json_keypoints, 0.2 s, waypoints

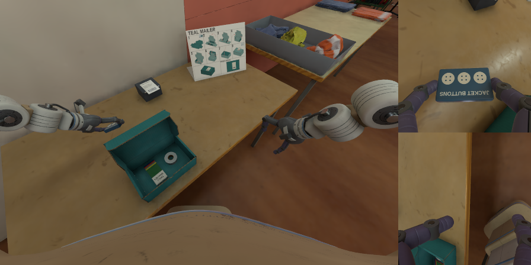R 397 -256 172, 44 25 -86, -67 -54 -50, 86, tips 0 -23 130, 0 79 144. L 473 382 131, 52 -23 -82, 15 -92 36, 74, tips 0 45 146, 0 -46 147. Base. Head 0 55. Camera 89 2 631, 57 0 -82, 0 -100 0
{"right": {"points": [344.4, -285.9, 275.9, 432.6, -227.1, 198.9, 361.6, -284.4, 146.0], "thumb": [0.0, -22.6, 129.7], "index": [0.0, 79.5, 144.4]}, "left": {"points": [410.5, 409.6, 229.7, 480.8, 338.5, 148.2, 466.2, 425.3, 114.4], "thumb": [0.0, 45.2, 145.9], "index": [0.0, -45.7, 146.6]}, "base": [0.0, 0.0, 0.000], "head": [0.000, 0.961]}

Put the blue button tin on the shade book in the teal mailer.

{"right": {"points": [345.1, -286.1, 275.6, 433.2, -227.3, 198.5, 362.2, -284.5, 145.7], "thumb": [0.0, -22.5, 129.9], "index": [0.0, 79.4, 144.4]}, "left": {"points": [411.2, 409.3, 229.5, 480.3, 345.1, 145.4, 468.0, 418.3, 116.9], "thumb": [0.0, 30.8, 144.3], "index": [0.0, -24.4, 143.9]}, "base": [2.2, -25.7, 0.109]}
